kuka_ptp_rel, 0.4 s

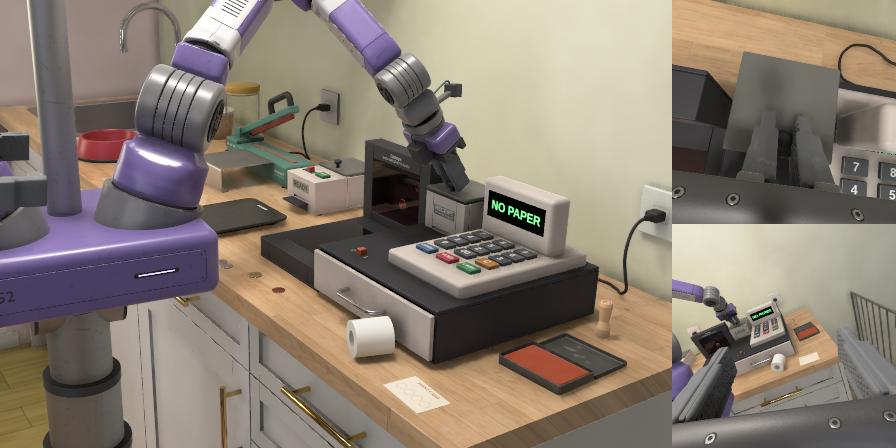R joints 14 26 -4 105 62 88 56, 430 -105 379, -1 100 -7, 98 -1 -18, 94. L joints -32 -35 -92 123 74 -47 100, 80 650 187, -6 56 -82, 99 11 0, 17. Torso joints 372. Camera 1289 -206 606, -84 43 -33, 45 89 2

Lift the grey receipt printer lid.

R: PTP_REL {A1 -0.07, A2 0.02, A3 0.03, A4 0.06, A5 0.03, A6 -0.13, A7 -0.03}
L: PTP_REL {A1 1.94, A2 1.09, A3 2.72, A4 -3.07, A5 6.11, A6 0.65, A7 -6.18}
L: GRIP(0.5)
